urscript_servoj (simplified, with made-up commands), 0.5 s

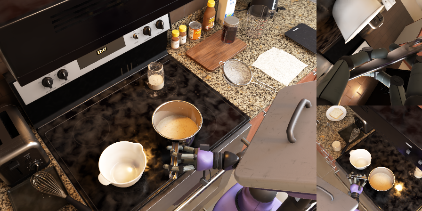R joints -100 -39 -18 139 -106 46 52, 313 299 1065, 74 67 -9, -46 60 66, 6, tips 19 20 126, 18 42 146, -18 -8 131, -18 -41 148. Torso joints 256. Camera -52 638 1975, 48 -39 -78, -64 -77 -1
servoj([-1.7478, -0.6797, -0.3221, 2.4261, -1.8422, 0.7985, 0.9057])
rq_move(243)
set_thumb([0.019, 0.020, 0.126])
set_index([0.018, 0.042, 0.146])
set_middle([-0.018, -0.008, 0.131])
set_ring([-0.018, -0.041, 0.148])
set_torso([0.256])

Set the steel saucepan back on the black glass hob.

servoj([-1.7465, -0.6768, -0.3135, 2.4049, -1.8100, 0.8013, 0.8234])
rq_move(255)
set_thumb([0.017, 0.028, 0.118])
set_index([0.018, 0.025, 0.144])
set_ring([-0.018, -0.031, 0.147])
set_torso([0.214])
